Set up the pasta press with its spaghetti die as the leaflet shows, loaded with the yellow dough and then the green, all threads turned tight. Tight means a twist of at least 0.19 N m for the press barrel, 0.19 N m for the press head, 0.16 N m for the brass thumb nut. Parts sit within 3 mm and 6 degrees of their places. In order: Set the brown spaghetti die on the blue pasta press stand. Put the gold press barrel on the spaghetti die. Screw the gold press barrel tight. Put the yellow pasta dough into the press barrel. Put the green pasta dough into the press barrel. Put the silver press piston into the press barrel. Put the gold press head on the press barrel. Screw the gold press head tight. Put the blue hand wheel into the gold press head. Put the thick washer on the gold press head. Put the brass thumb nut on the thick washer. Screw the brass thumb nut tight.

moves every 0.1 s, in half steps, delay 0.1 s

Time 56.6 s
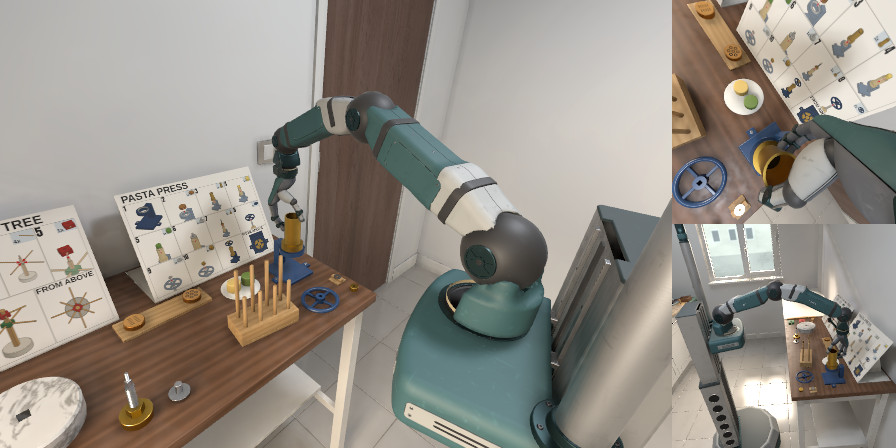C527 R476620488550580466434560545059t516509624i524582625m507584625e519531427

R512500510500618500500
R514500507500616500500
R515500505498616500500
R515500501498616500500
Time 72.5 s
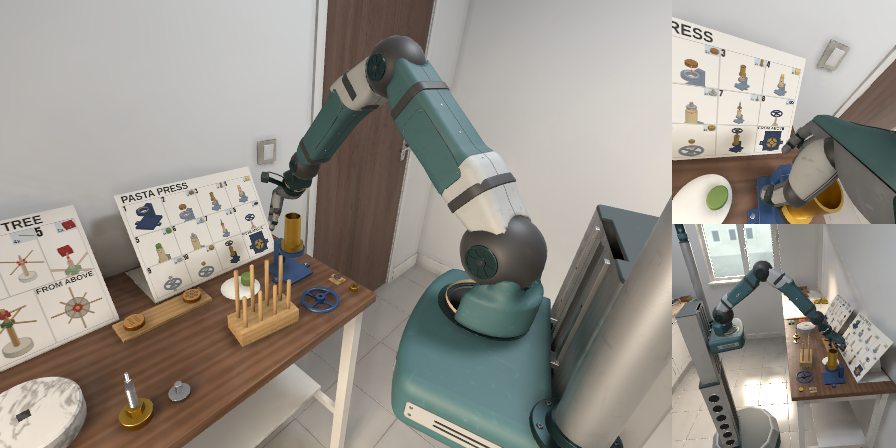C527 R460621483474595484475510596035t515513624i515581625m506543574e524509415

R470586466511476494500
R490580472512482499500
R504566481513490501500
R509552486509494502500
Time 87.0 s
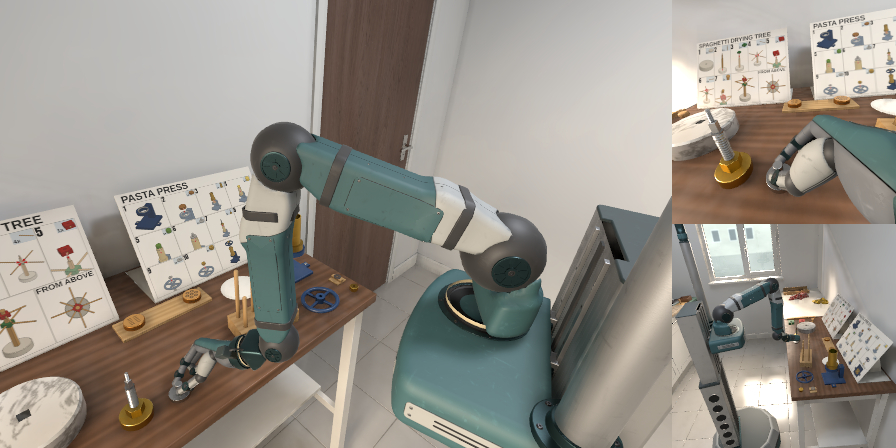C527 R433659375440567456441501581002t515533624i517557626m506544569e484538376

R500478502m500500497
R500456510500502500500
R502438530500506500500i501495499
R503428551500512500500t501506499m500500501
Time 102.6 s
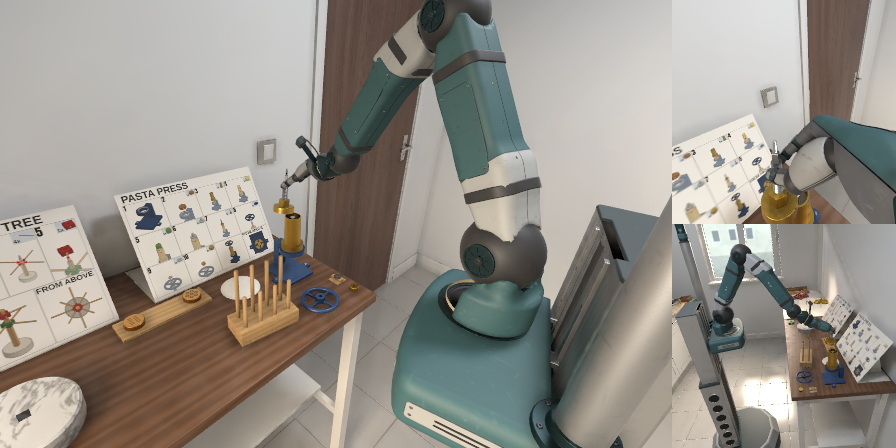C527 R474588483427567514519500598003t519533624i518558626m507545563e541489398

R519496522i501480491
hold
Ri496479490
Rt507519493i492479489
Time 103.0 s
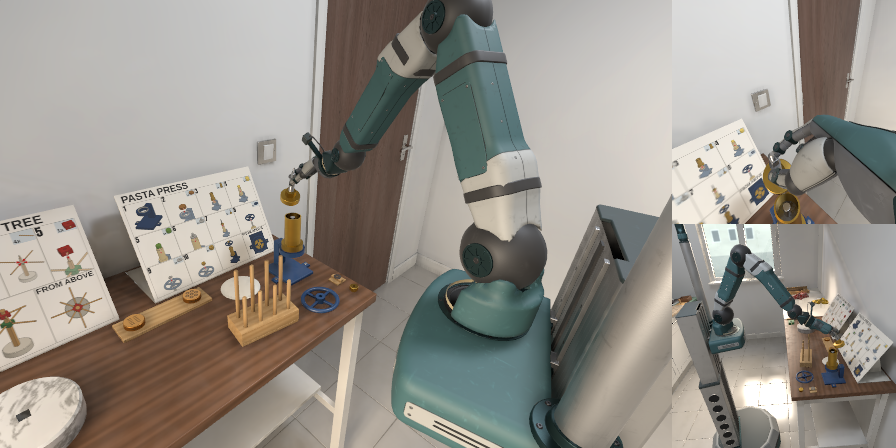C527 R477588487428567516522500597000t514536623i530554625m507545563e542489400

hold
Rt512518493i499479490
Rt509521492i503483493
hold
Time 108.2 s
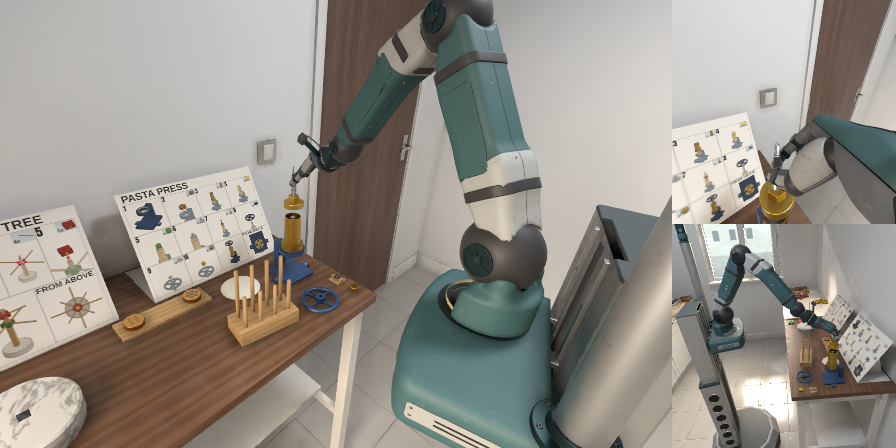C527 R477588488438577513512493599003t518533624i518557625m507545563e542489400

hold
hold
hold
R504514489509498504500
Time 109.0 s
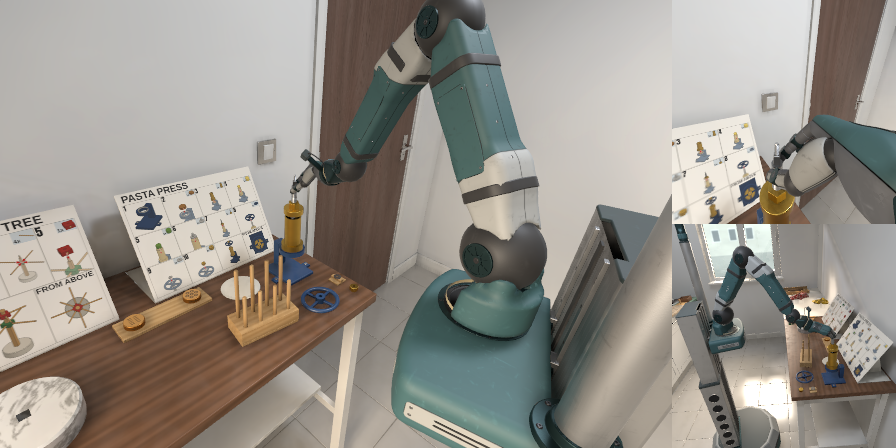C527 R478593485434573520510483598003t518533624i518557625m507545563e541491402

R501510496
R500504500
R500502500
R500500502
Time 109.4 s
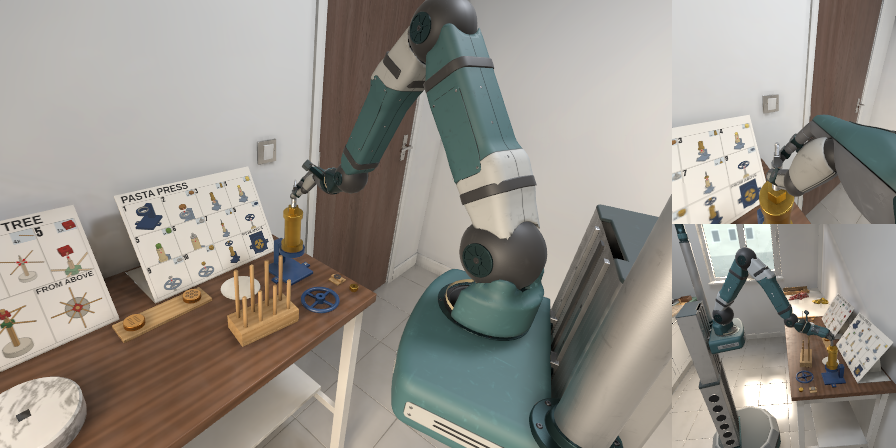C527 R479596484433571522510480597003t518533624i518557625m507545563e539493404

R499498504
R499498504
R499498504498500498500
R499498506493502497500
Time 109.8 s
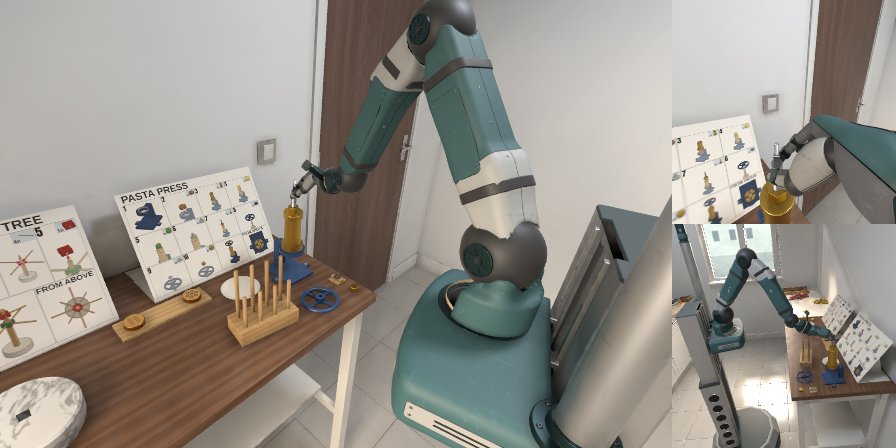C527 R478596485433571522510480597003t518533624i518557625m507545563e539493405

R500498508489502498500
R500500508487504499500
R498500509487504497500
R499502506489502496500
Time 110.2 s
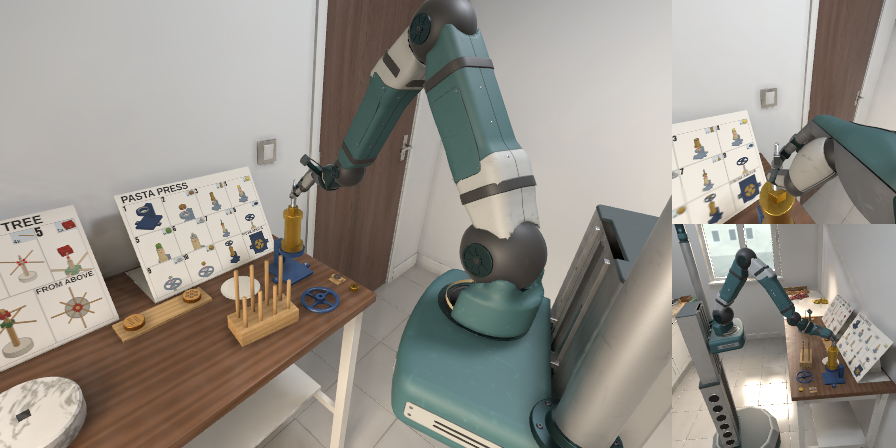C527 R478596487434573517512487598003t518533624i518557625m507545563e539493404

R501504504493502497500
hold
R502500498498500500500
hold
hold
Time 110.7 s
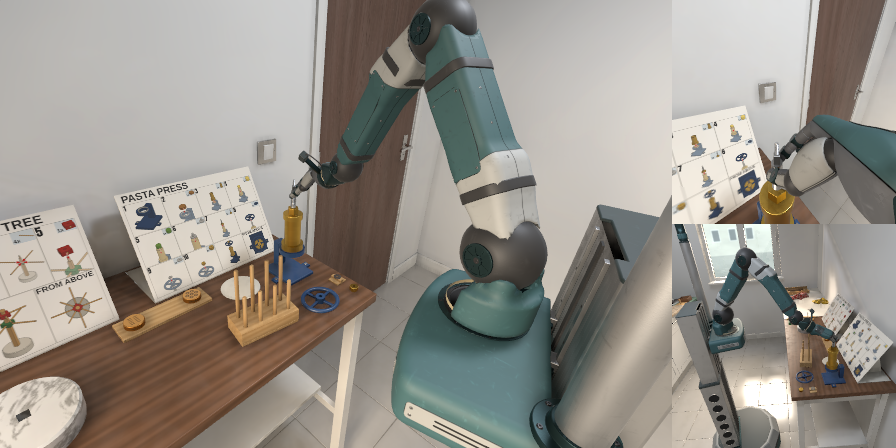C527 R478597487436575515513492599003t518533624i518558626m507545563e539493405

R500500500t502516495i500486495
Rt500505500i499499500m499496511
Rt499486503i500520503m498506540
Rt498466502i503535502m498535557
Rt498463500i506540498m500558547
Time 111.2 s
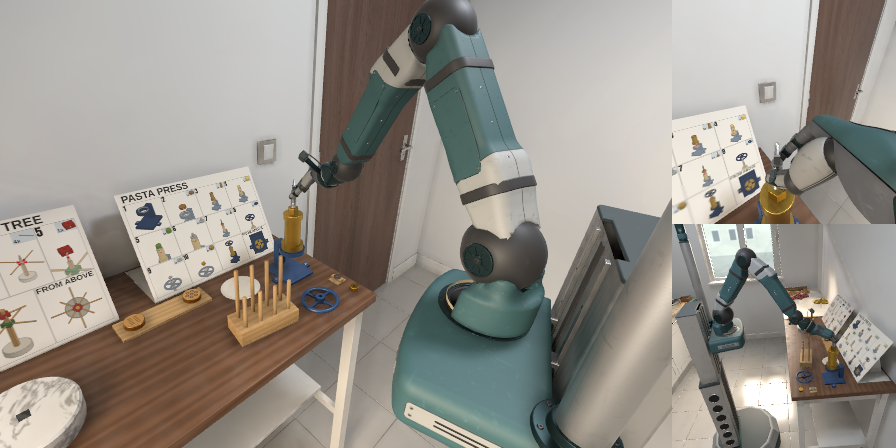C527 R478597487436575514513492599014t517527626i517569628m506543591e539493405

Rt499471497
Rt499483496i504515496m502526504
Rm501515499
Rm500509500
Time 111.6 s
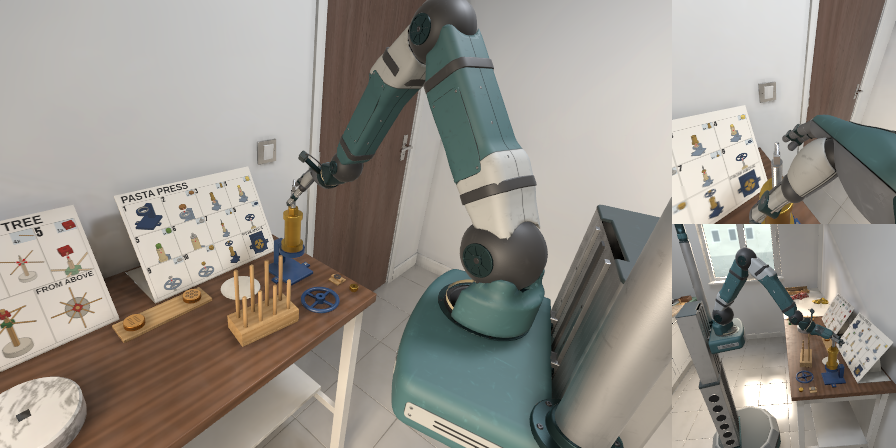C527 R478597487436575515513492599096t516490624i523604625m506599626e539493405

Rm500506500
R498498500502492489500t500511501i500484501m500488500
R496496501507478468500m500488500
R492494500511462448500t500514501i500487501m500489500
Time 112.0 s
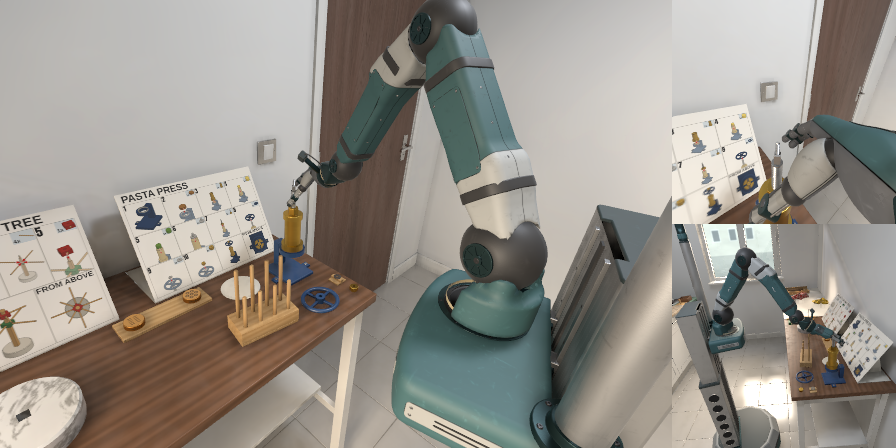C527 R478597487440579513508490599088t515494624i524596625m506599626e539493405

R490492500515450437500t500512500i500488500m500488500
R490492500514442433500t500512500i500488500m500488500
R489492498514436431500t500512500i500489500m500488500
R489494496512432434500t500511500i500489500m500488500
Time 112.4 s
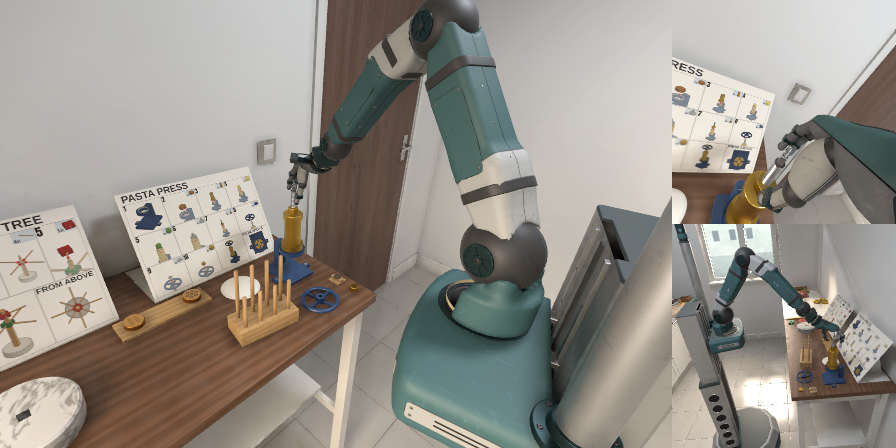C527 R477596487477597506466486593057t515509625i524580625m506584626e539492403

R487496497511430438500t500510500i500495500m500489500
R489498496510428441500t500508500i500495500m500494500
R491498496506424443500t500503500m500496500
R493500495505422446500t500499500i500499500m500499500
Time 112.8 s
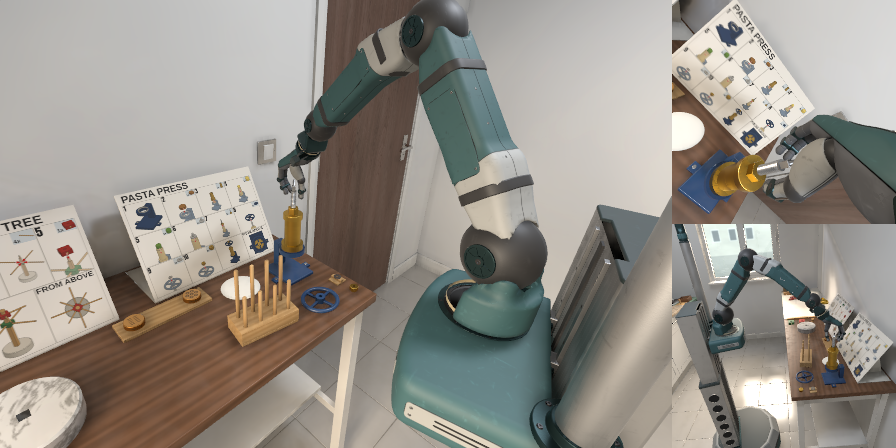C527 R477596487517598513422506562036t515521625i524572626m506573626e536494404

R493500495503422448500t500505499i500496499m500496499
R495500495500420451500t500502500i500499500m500499500
R497500495498418455500
R497500497497416458500i500502500
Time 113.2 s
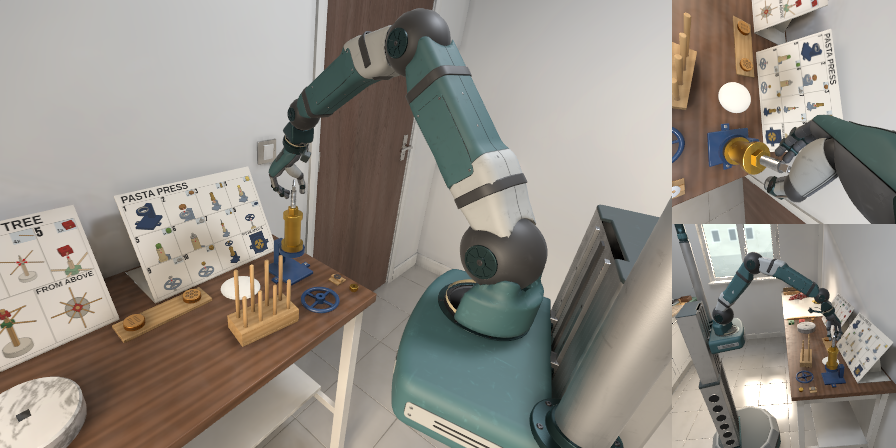C527 R476595486539586531408538510031t515523624i524569625m506570625e531498407

R499500496496414462500i500501500
R501500496494412464500
R503498497491412469500
R506498499490414472500
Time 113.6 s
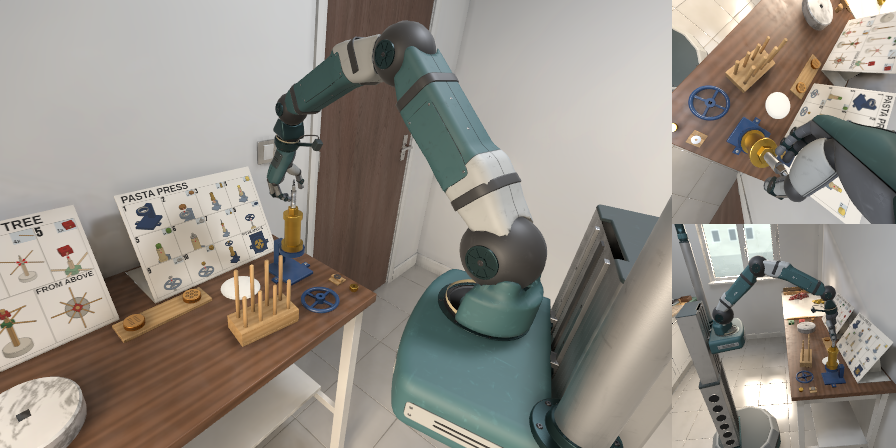C527 R476595486534577553433560456033t515523625i524571625m506570626e527502410

R506498501487416476500
R506498501486426481500
R504498501489442486500
R502498502492464493500
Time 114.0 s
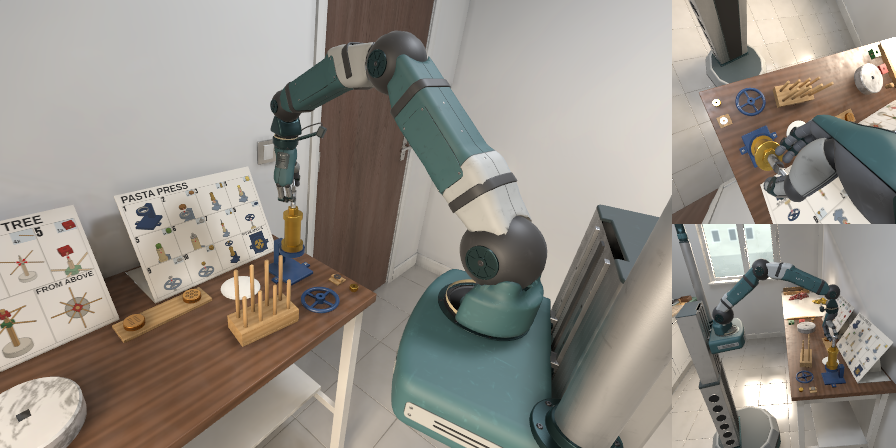C527 R476594486514579560478562424033t515523625i524571625m506570626e525506412

R500500502497484497500
R500500500
hold
hold
R500498500500502500500t500506500i500495500m500495500
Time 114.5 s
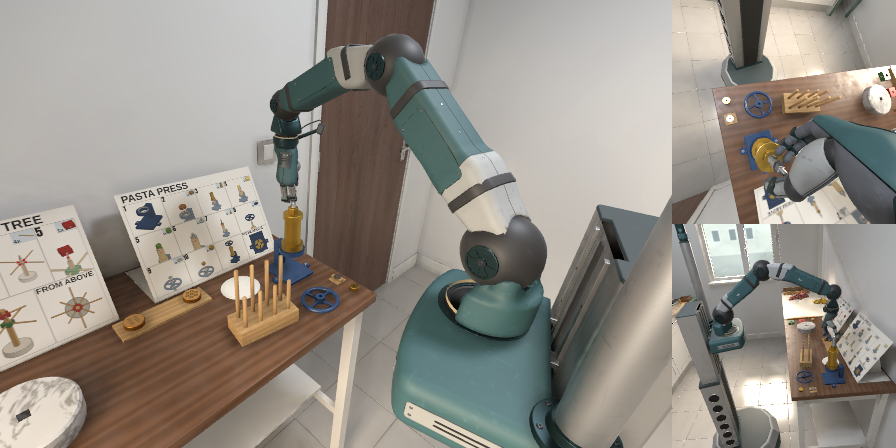C527 R476594487509580560488560421033t515523625i524571625m506570626e524507413

hold
Rt500506500i500495500m500494500
Rt500505500i500495500m500494500
Rt500500499i500495500m500497500
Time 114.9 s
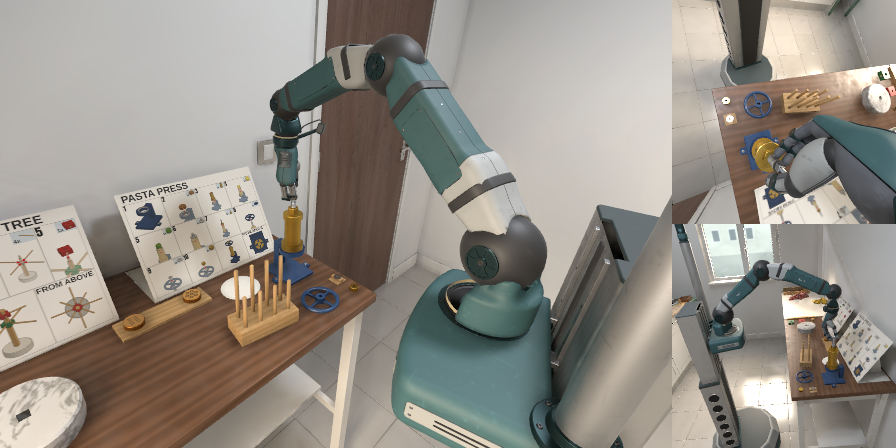C527 R476594487509580560488560421022t515528625i524565625m506565626e524507413

R500500500500502500500i500495500m500499499
Ri500494500
R500500502500506500500t500504500i500498500m500497499
R500500500500514500500t500510498i499497498m500494498
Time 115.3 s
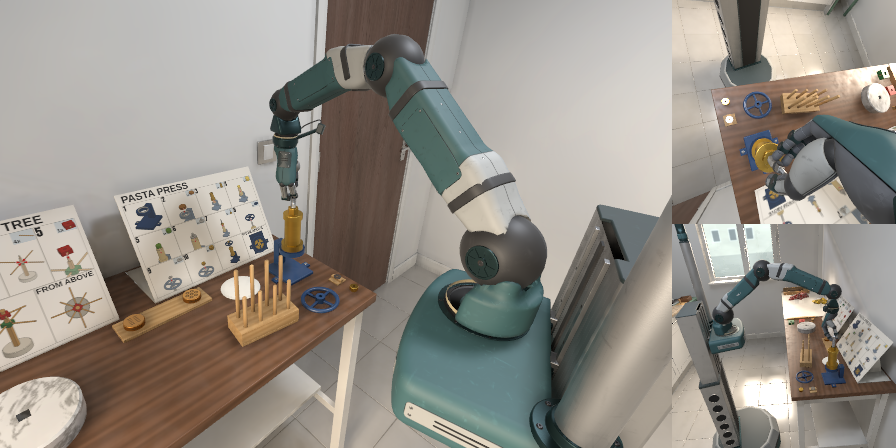C527 R476594486510580559487560421020t515527624i524561626m506564625e524507413

R498500502500526500500t501512498i499496498m500493498
R495500503500558500500t501513497i499495498m500492497
R491502506502588500500t501513496i499495498m500490496
R490502508502604502500t502514496i499495498m499488496
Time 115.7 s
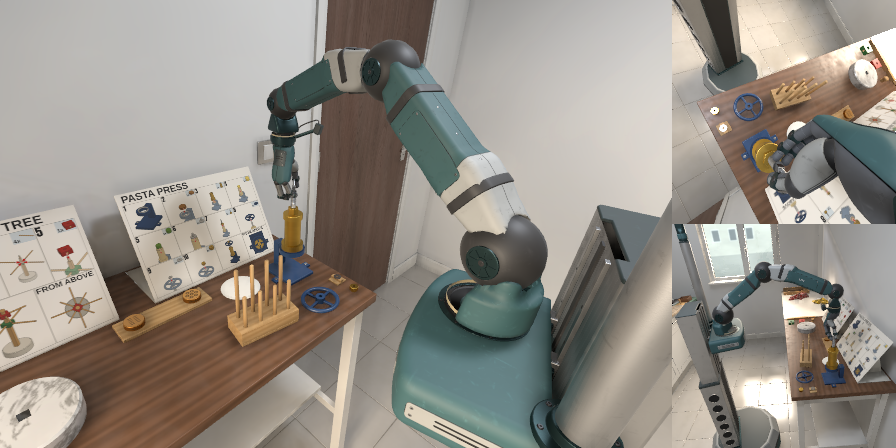C527 R476594486528580553464560429017t515530624i524559625m506565626e523509414

R492502510502608502500t502516495i499494498m499487495
R494502511502610502500
R497502513502612500500
R499502515500612500500
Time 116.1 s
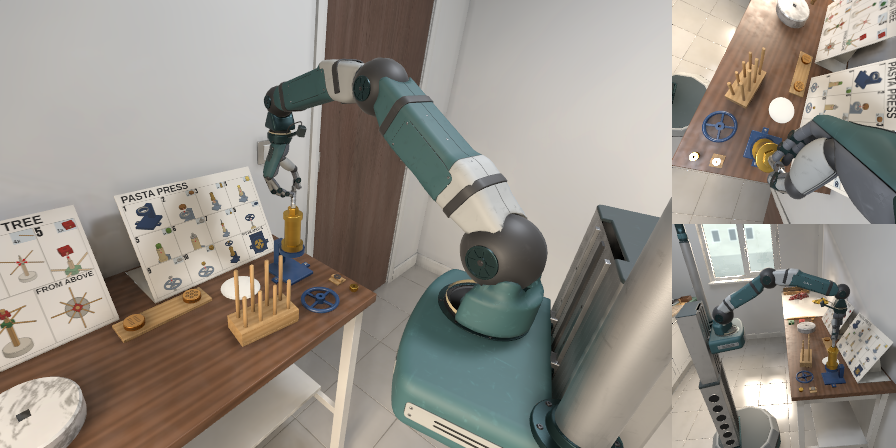C527 R476594487558580518424560476016t515531623i524559625m506565626e520516419

R501502514500614500500
R505502513500614500500
R507502513500614500500
R510502510500614500500
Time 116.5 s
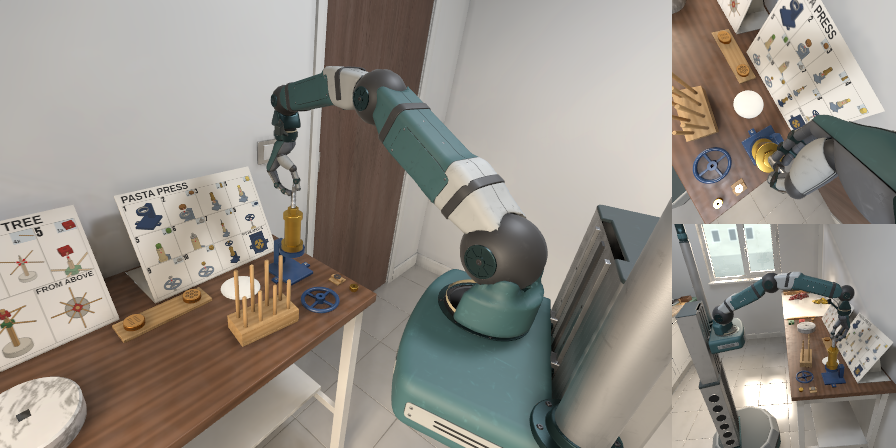C527 R476594487552580470431560540016t515531623i524558624m506565626e521521423

R512502508498612500500
R513502505498612498500
R515502503498614498500
R515502501498612498500
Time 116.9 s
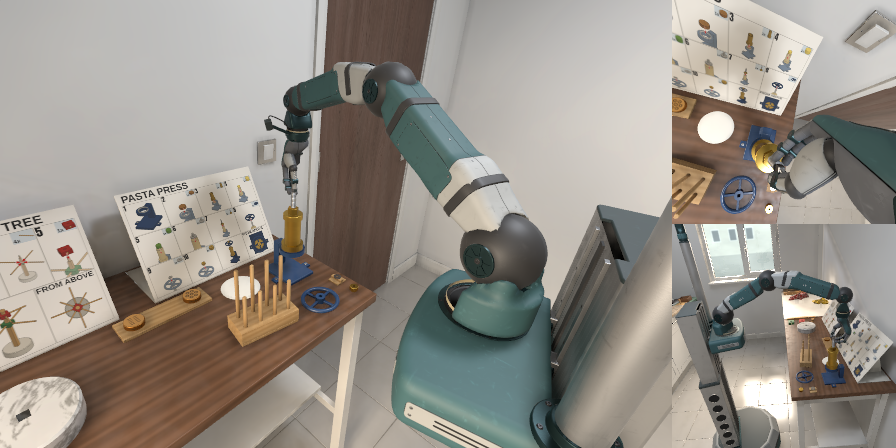C527 R476594488513581442481559579015t515531623i524558624m506565626e525518423

R514502497496610499500
R513502495496608499500
R511502494496608499500
R510502490496606499500
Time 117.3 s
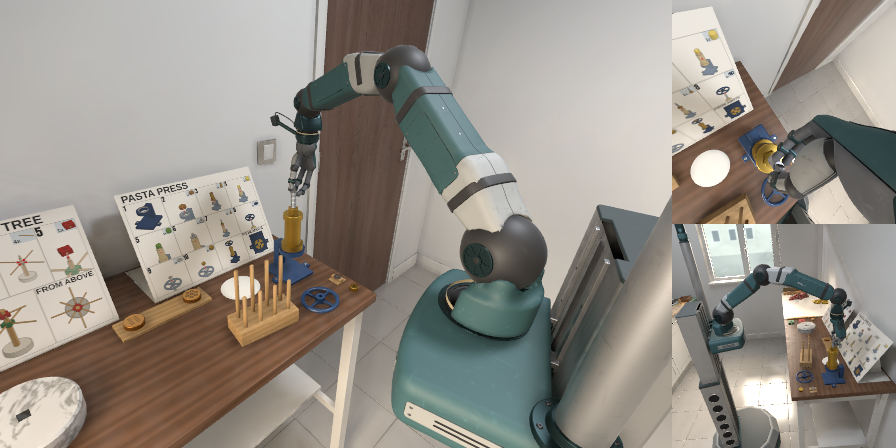C527 R477594488467580450542560568016t515531623i524558624m506565625e529511420

R508502490496606499500
R506502489498604498500
R503502487498602498500
R501502487498600498500
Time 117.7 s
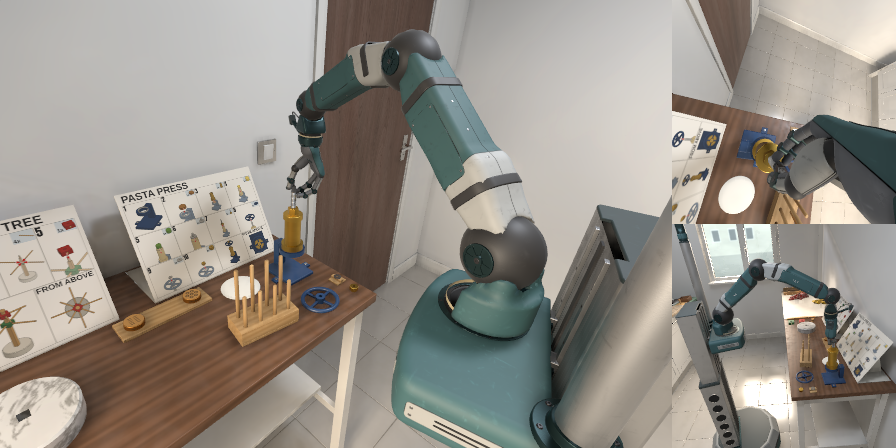C527 R477594488441580487577560519016t515530623i524558624m506565625e531505416

R497502486498600500500
R495500487500600500500t503515496i499496499m500486495
R494502489500594500500
R494502493500560500500
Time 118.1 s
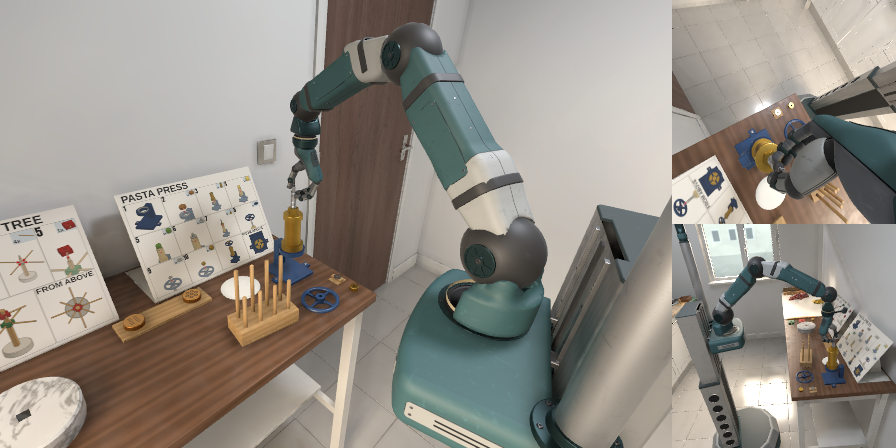C527 R477594487447580528570560462016t515530623i524558625m507565626e530502413

R497502497502522502500
R498500500502504502500
hold
hold
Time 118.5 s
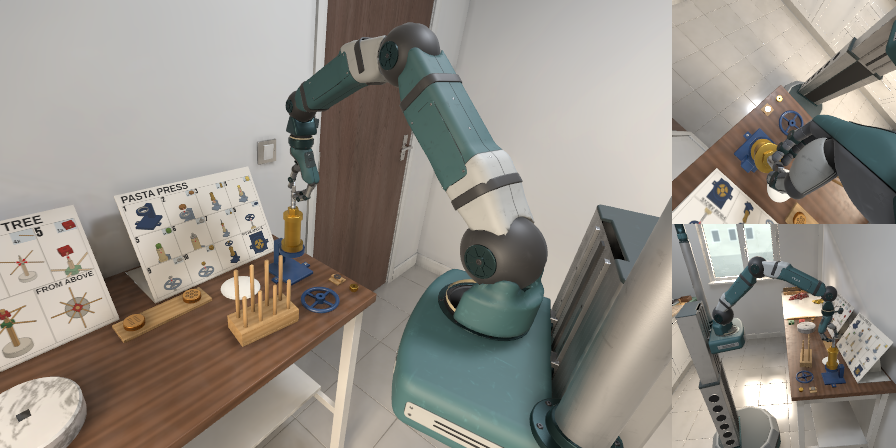C527 R477594487454581537563559449016t516530623i524558625m507564626e529503412

R498502500502496502500t501512497i499497499m499490496
R500502500503486503500t500504499i500499500m500496499
R501502504503456503500t500499500i500501500m500501500
R502500508502422502500t500497500i500503500m500504500
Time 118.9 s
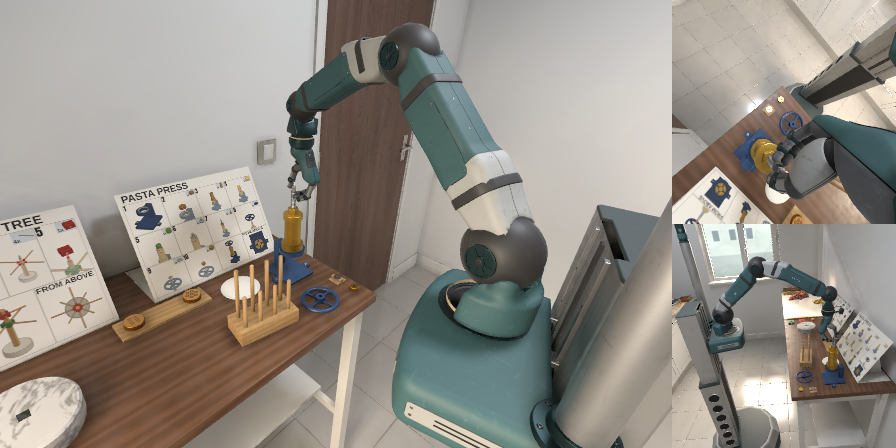C527 R477595487451581534566559454017t516529624i524558625m507564626e529503412

R503500512502404502500t500496500i500505500m500506500
R501500512502400502500t499493500i500511500m500506500
R498500511502400502500i500512500
R498500509500400500500t499498501i499507501
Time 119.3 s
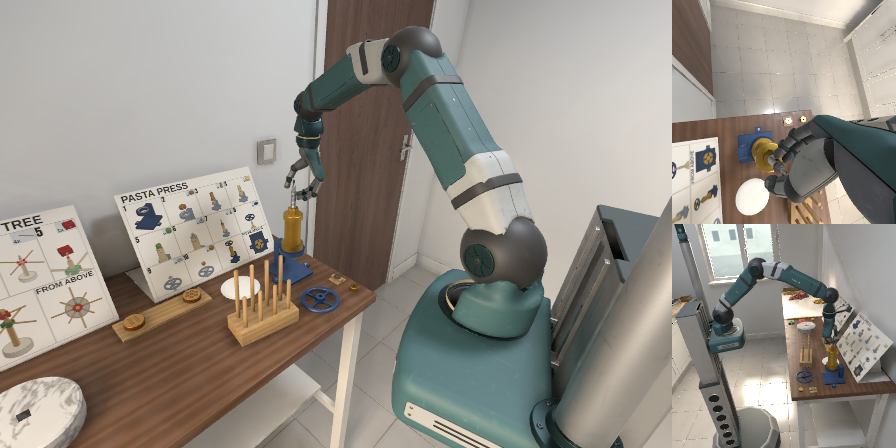C527 R477595487440580495580560506030t516523624i524567625m507570626e531504414

R496500509500398500500i499501501
R494500510500396500500i500499500
R493500508500396502500t500501500
R491500506500396502500
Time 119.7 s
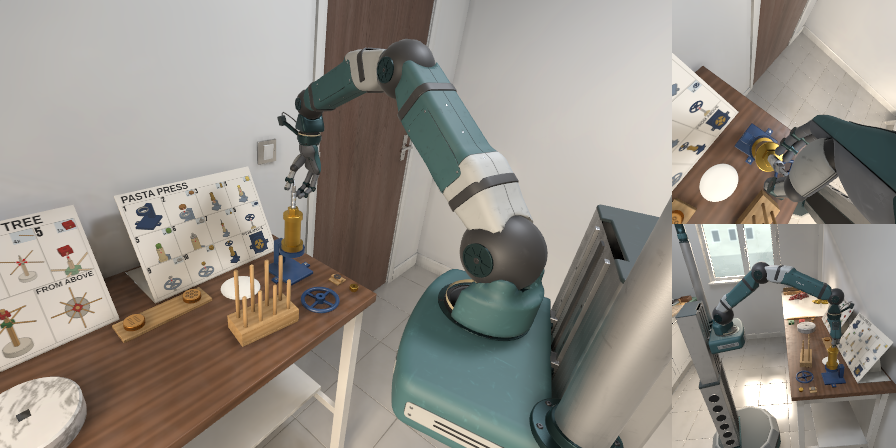C527 R477595488459580456555560558033t515522625i524571625m507571626e530508419

R489500505500394502500
R488500503500392500500
R490500500500392500500
R489500498500390500500
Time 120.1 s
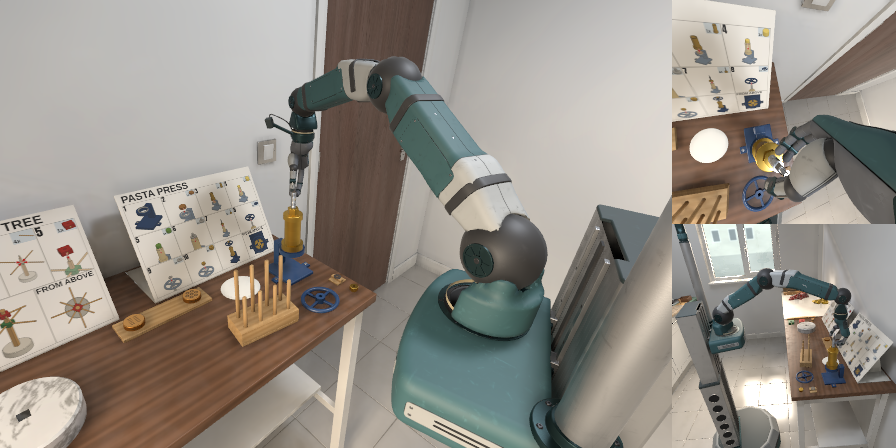C527 R476595488501580440498560580033t515523625i524571625m507571626e527515423

R490500494500390500500
R490500492500390500500
R492500492500390500500
R494500491500388500500
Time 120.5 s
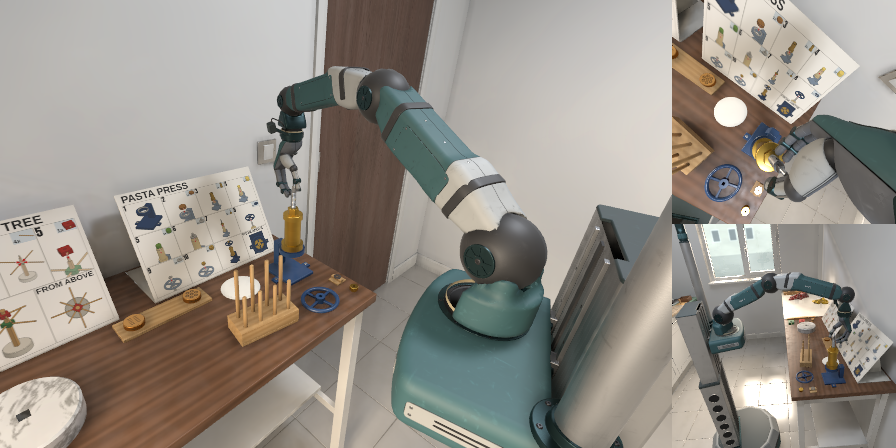C527 R476595487544580459442560554033t515523625i524571625m507571626e523521424

R495500489500388500500
R499500488500390500500
R501498487500390500500
R504498489500390500500
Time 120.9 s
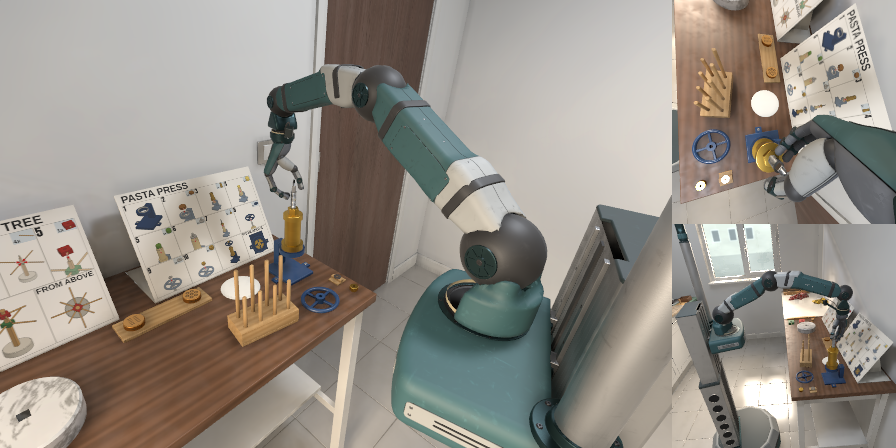C527 R476595487560580504420560495033t515523625i524571625m507571626e520519421

R504500491500392500500
R507500492500392500500
R508500492500394500500
R509500494500402500500
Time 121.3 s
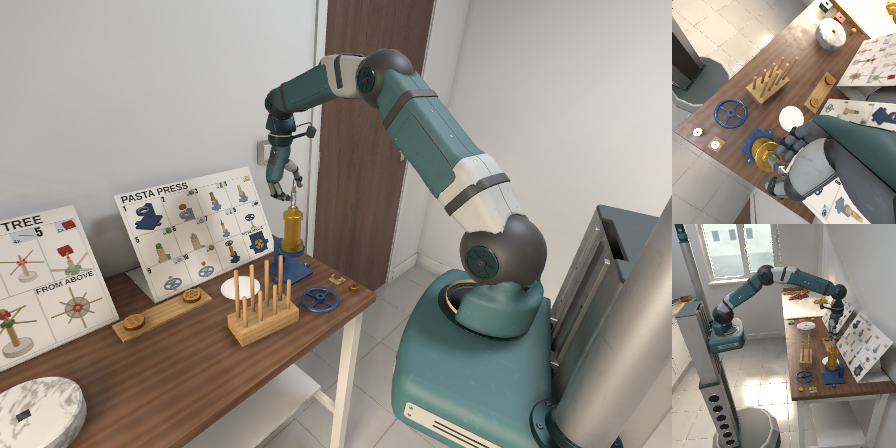C527 R476595487539580546447560440033t515523625i524571625m507571626e521513417

R505500497500438500500
R502500500500476498500
hold
hold
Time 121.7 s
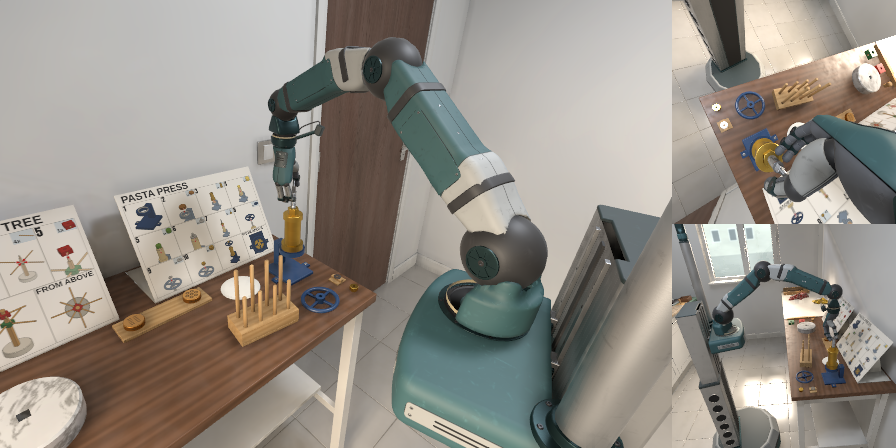C527 R476595486520580557474560425033t515523625i524571625m507571626e523508414

hold
R500498500500500500500
Rt500505500i500496500m499494500
hold
R500500500500502500500t500505500i500496500m500494500
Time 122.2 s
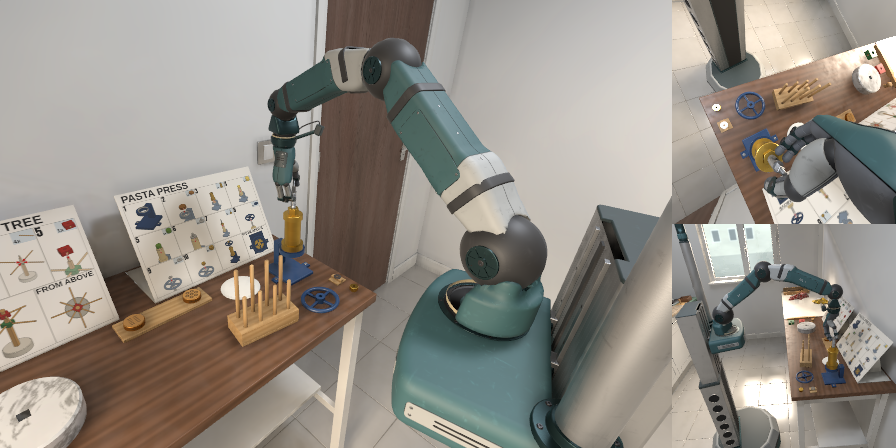C527 R476595487520580557474560425031t515524625i524570625m507570626e523508414

Rt500505500i500496500m500494500
Rt500499500i500496500m500494500
Rt500499500i500496500m500499499
R500500502500502500500i500495500
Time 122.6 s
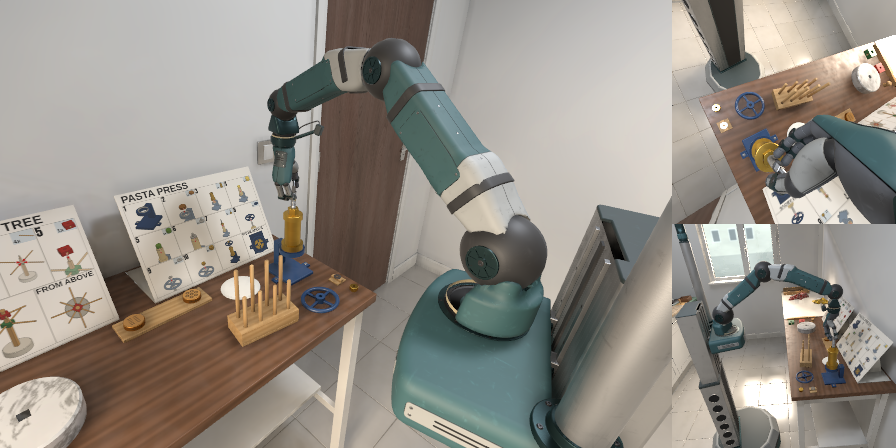C527 R476594486520580557473560425022t515527625i524564625m506564627e523509414

R500500502500504500500i500495500
R500500500500510500500t500502499i500499500
R500500500500518500500t500508498i499498499m500496499
R497500503500540500500t501512497i499496498m500494498
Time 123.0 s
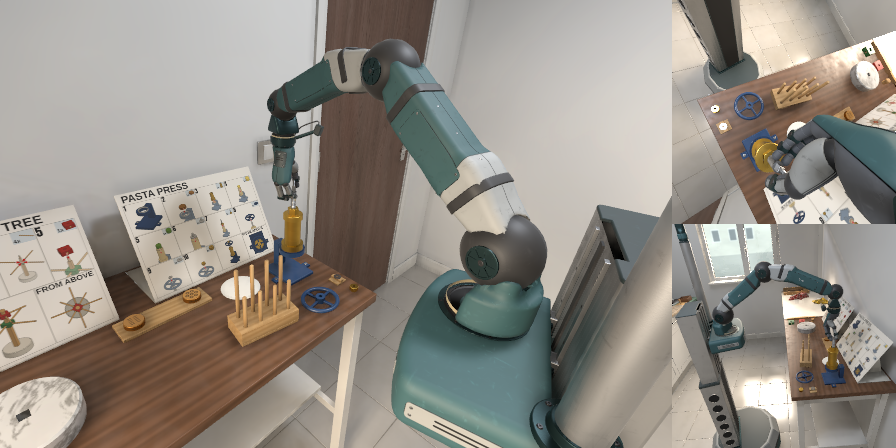C527 R476595486522580556471560426021t515526625i524561626m506564625e523509414

R493500506500572500500t501512497i499495498m500493498
R492500508500596500500t501512497m499491497
R494502510502604500500t502513497i499496499m499489496
R496502511502606502500t502515496i499495498m499488495
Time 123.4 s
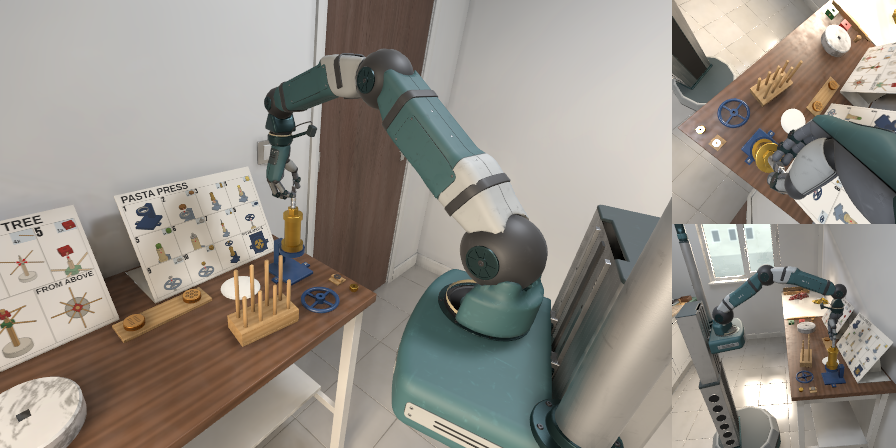C527 R476594487546580539441560447017t515530623i524559624m507565626e521514417

R499502513502608502500t502515496
R501502512500608500500
R503502514500608500500
R505502513500608500500
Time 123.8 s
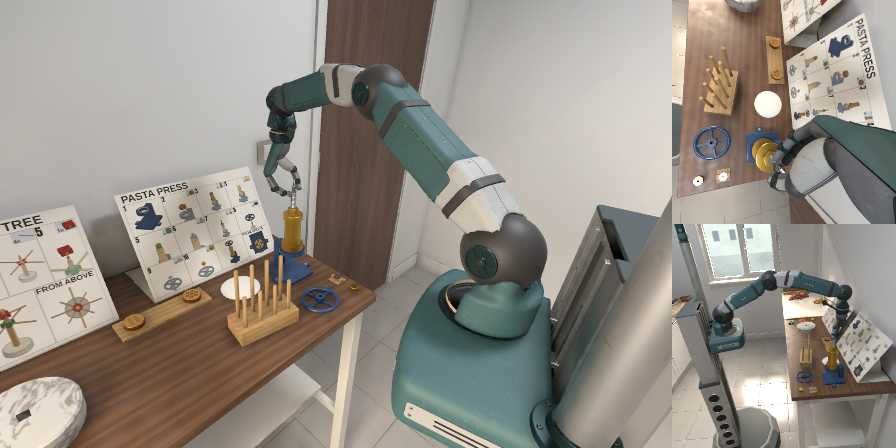C527 R476594487560580497420560505016t515531623i524559624m506565625e520519421

R506502511500610500500
R510502510498610500500
R512502508498610500500
R511502506498608498500
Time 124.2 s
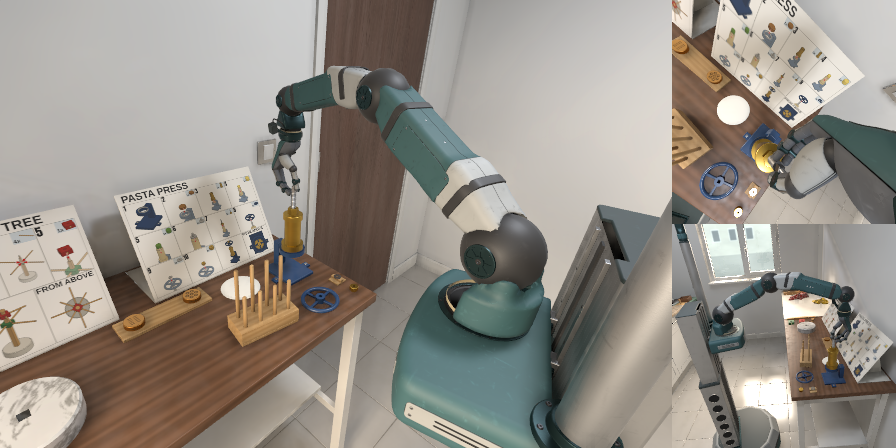C527 R476595488539580455447559561016t515531623i524559624m506565625e523520424

R513502503498608498500
R513502501498606498500
R514502497498606498500
R513502495498606498500
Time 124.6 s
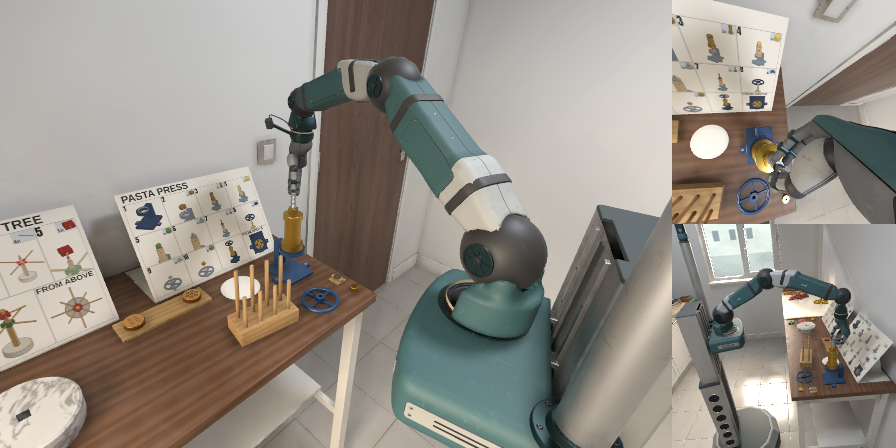C527 R476595488496581441505559580016t515531623i524559624m506565625e527514422

R511502494496604499500
R510500492496602499500
R508502490498602498500
R506502489498600498500
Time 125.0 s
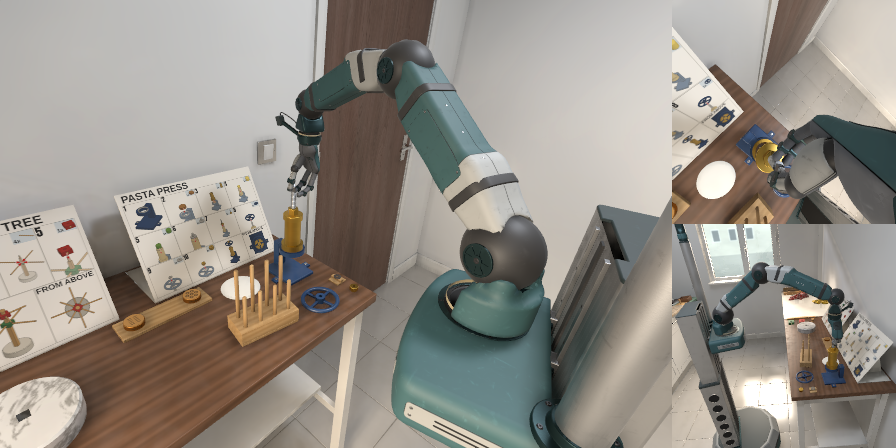C527 R477595488455580460558560555016t515531623i524559624m506565625e530508418

R504502489498598498500
R501502487498598498500
R499502488498598500500
R497500488500596500500i499495499m500487495
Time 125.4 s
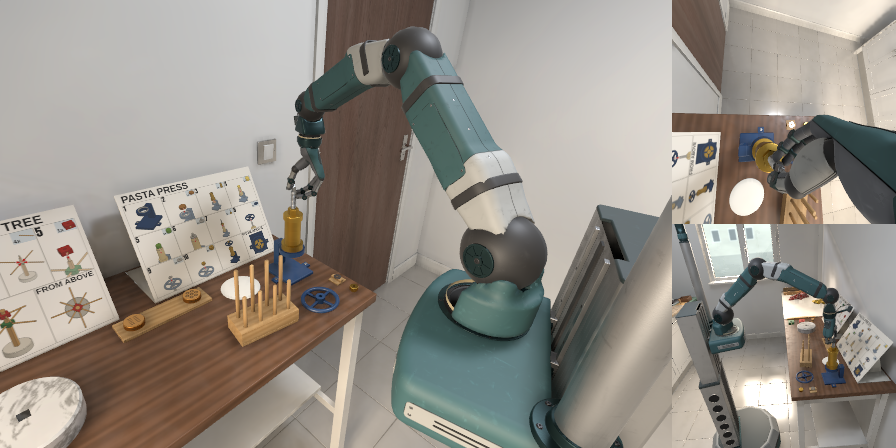C527 R477595487440580499580560501016t515531623i524559624m506565625e531503414

R495500489500594500500
R496502491500574500500
R497502497500538500500
hold
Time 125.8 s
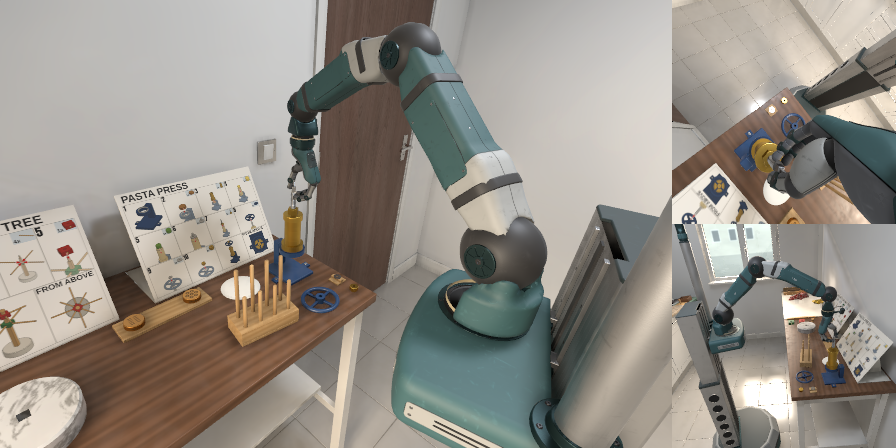C527 R477595487452580535565559453016t515531623i524558624m507565625e530503412

R500500498502500502500
hold
hold
R500500500502496502500t501507498i499498499m499493497
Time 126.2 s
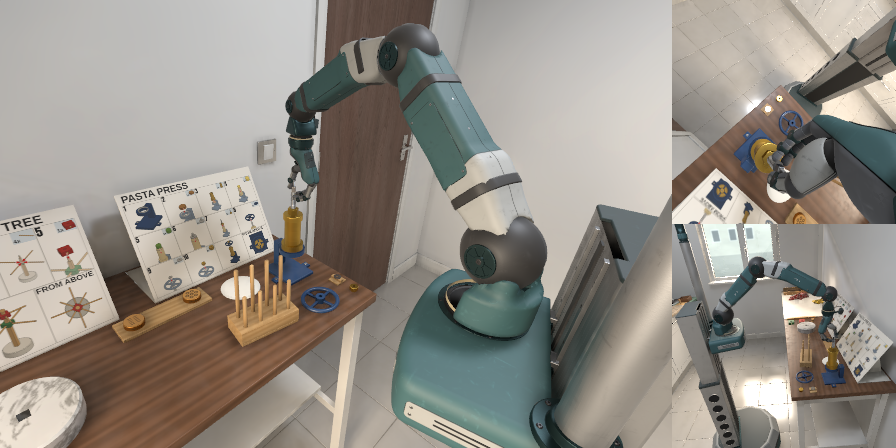C527 R477595487454581537563559449015t515531623i524558624m507564625e529503412

R500500500502488502500t500501500i500499500m500499500
R501500504503454503500t500498500i500502500m500502500
R504500507503418503500t500496500i500505500m500505500
R502500510502400502500t500494500i500510500m500507500
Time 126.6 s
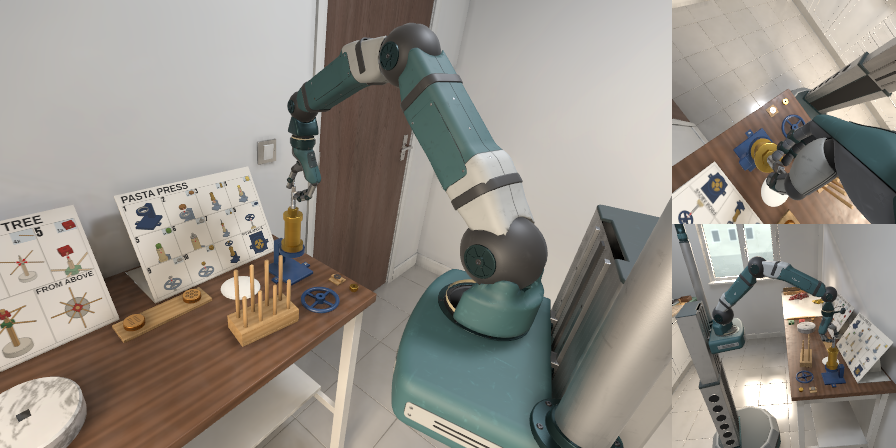C527 R477595487446580526572559464019t515528624i524560624m507565625e530503412

R501500512500396502500t500494500i500512500
R499500513500396502500i500507501
R498500511500394502500t500499501
R494500510500394502500
